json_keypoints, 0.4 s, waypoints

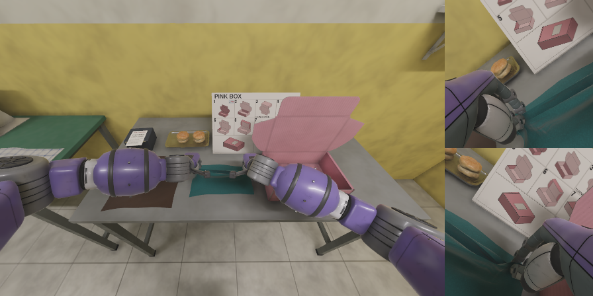R 513 -102 60, 10 -1 -100, 99 -3 10, 0, tips 20 51 119, 22 61 126, 4 52 124, -12 51 122. L 519 109 60, 10 0 -99, -99 3 -10, 0, tips 18 -54 118, 25 -60 126, 5 -50 124, -12 -50 122. Base. Head 0 45. Camera 137 0 581, 71 0 -71, 0 -100 0
{"right": {"points": [501.6, -100.8, 179.0, 503.3, -101.7, 58.6, 523.2, -102.3, 60.5], "thumb": [19.8, 50.6, 119.2], "index": [22.3, 61.0, 126.3], "middle": [4.0, 52.0, 123.6], "ring": [-12.4, 50.6, 121.9]}, "left": {"points": [506.7, 108.5, 179.4, 508.7, 109.0, 59.0, 528.6, 108.5, 61.0], "thumb": [18.0, -53.8, 117.8], "index": [24.6, -60.3, 126.1], "middle": [4.6, -50.3, 123.5], "ring": [-12.4, -49.7, 121.9]}, "base": [0.0, 0.0, 0.000], "head": [-0.002, 0.785]}

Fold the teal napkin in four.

{"right": {"points": [483.4, -100.1, 230.7, 519.8, -101.9, 115.9, 538.3, -102.4, 123.5], "thumb": [20.8, 74.8, 104.0], "index": [19.3, 33.0, 114.3], "middle": [5.0, 43.6, 118.8], "ring": [-12.4, 50.5, 121.9]}, "left": {"points": [489.4, 109.3, 231.7, 524.8, 108.8, 116.6, 543.7, 108.3, 124.2], "thumb": [19.7, -74.8, 104.7], "index": [19.5, -34.4, 114.2], "middle": [4.9, -43.0, 119.3], "ring": [-12.4, -49.5, 121.9]}, "base": [0.2, 0.0, 0.000], "head": [-0.003, 0.785]}
